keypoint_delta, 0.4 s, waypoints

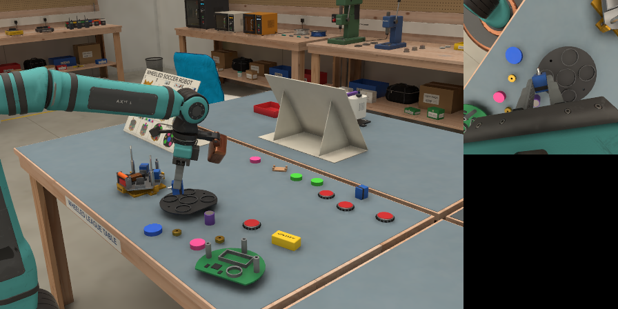R -173 556 1315, -22 98 -2, -6 1 100, 25. Base. Camera 670, -1 34 94, 100 4 0

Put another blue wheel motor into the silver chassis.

R384496611488499540501499489 B500500500
